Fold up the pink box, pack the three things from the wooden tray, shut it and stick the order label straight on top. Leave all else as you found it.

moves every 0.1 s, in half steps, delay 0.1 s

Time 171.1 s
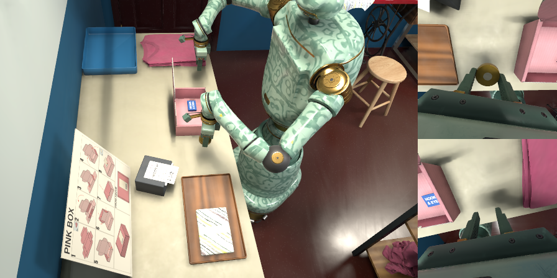C552 R516759552501600500488500599036e544700618 L523759447500600500508500600049e577718400

L470498603e442500573
L474500605e449500578
L475502604e454502582
L476506601e461504584
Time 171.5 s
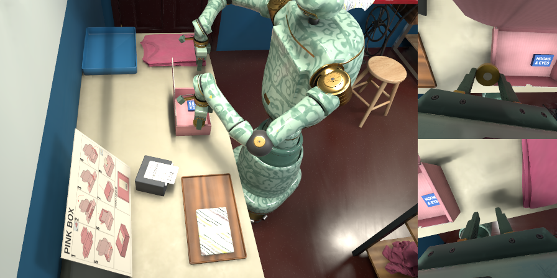C552 R516759552501600500488500599036e544699618 L517759468500600500508500600049e566718416

L478530591
L482556573
L490582543
L496594515
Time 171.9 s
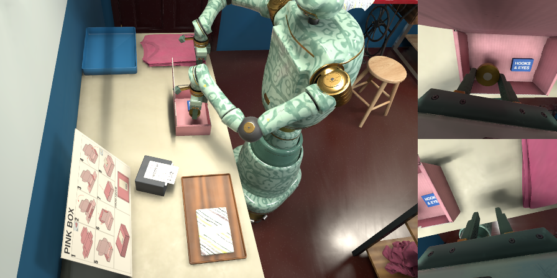C552 R516759552501600500488500599036e544700618 L514767483500600500509500600049e563721429

L500580500
L500554497
L500526497
hold
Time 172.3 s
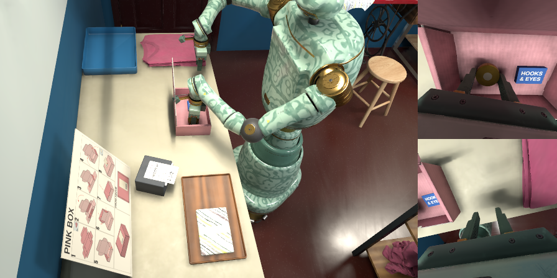C552 R516759552501600500488500599036e544700618 L513782484500600500509500600049e566729434

L502500499
hold
L500500500500500500514
hold
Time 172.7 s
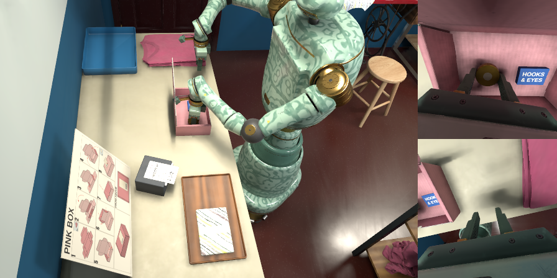C552 R516759552501600500488500599036e544700618 L513782484500600500509500600053e567729434

hold
hold
L502492499
L502460499
L502424499
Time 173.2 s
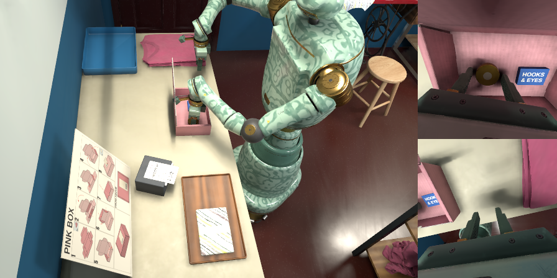C552 R516759552501600500488500599036e544700618 L513781483500600500509500600063e566728433

L501402494
R501498494 L501404484
R500486457500506500500 L499420458
R500474417500512500500 L497438432e499468448
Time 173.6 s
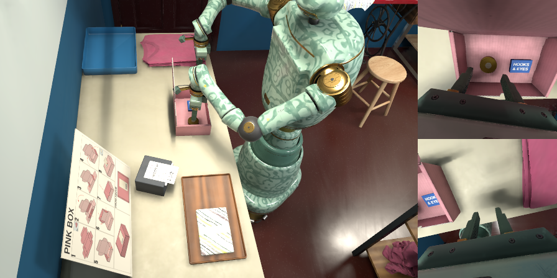C552 R516759551501600500488500599036e542700616 L513762481499600500509500600063e562718427

R499466396501514502500 L492454413
R500466393501514502500 L492462409
R499464396500516500500 L492464409
R501464394500516500500 L493462408499502498500
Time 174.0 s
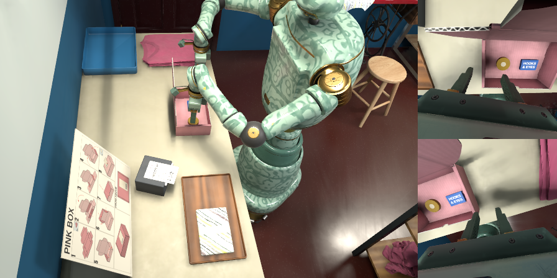C552 R515752530501600500498500600036e529698598 L512752464500600501509500600063e564713414

R501466394498516501500 L492464406e519478448
R500468400498514501500 L492466413e519482458
R502480436 L496480445
hold
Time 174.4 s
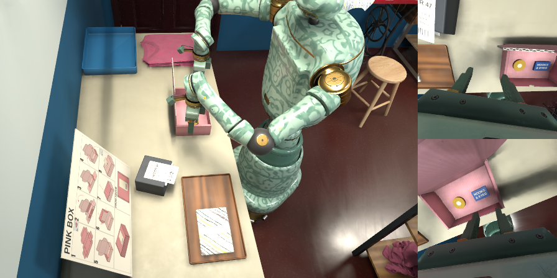C552 R515745509501600500509500600036e522693580 L510745446500600501509499600063e568709405

R501500502498500501500 L501498502
hold
hold
hold
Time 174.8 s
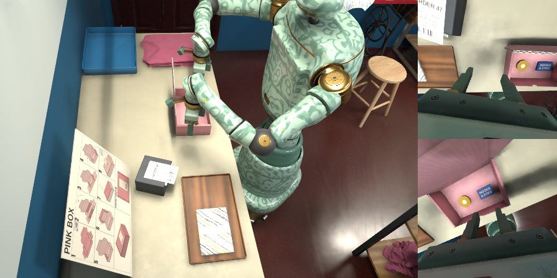C552 R515745508500600500509500600036e522693580 L510745445500600500509500600063e568709405

B500502501
B501509503
B502519507
B504530511
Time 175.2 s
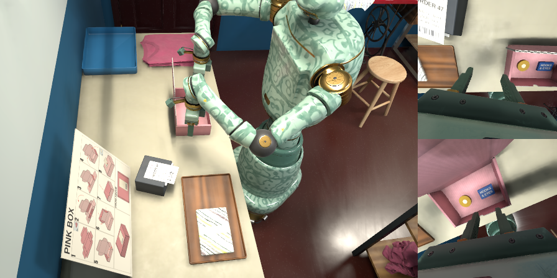C552 R515745507500600500509500600036e522693578 L510745444500600500509500600063e568709404

B505539515
R502498496 B505547517
B505555520
B506561522
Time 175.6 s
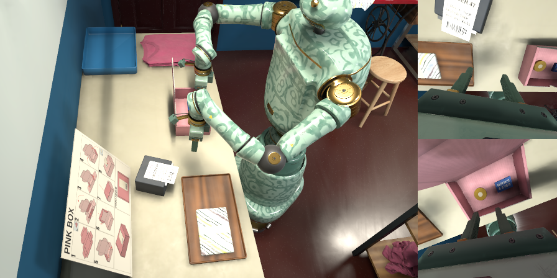C552 R518745483500600500504500600036e522693552 L516745420500600500504500600063e577709380

B507566524
B507567525
B507568525
B507568525
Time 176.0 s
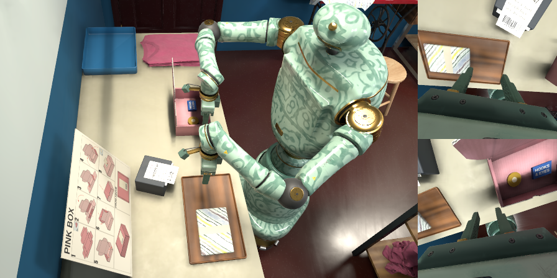C552 R524745453500600500498500600036e523693525 L525745389500600501498500600063e587709357

B507566524
B506561523
B505556521
B505550518
